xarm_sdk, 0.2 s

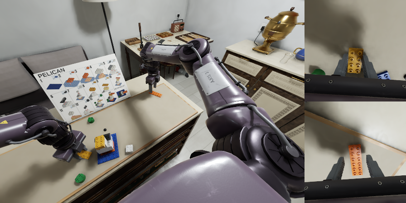R 626 -392 57, 0 0 -100, 46 -89 0, 50. L 458 128 26, 0 0 -100, 70 -71 0, 31. Base. Camera 123 -46 580, 56 -38 -73, -56 -83 0
right.set_servo_cartesian([626.2, -391.7, 57.2, -180.0, -0.1, 27.3])
right.set_gripper_position(383)
left.set_servo_cartesian([457.8, 128.4, 25.8, -179.9, 0.1, 44.4])
left.set_gripper_position(242)
base.move(0.0, 0.0, 0.0)

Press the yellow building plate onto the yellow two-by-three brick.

right.set_servo_cartesian([626.2, -391.6, 57.2, -180.0, -0.1, 27.3])
left.set_servo_cartesian([457.2, 128.8, 25.2, -180.3, 0.0, 44.4])
left.set_gripper_position(2)
base.move(-0.1, 0.1, 0.0)
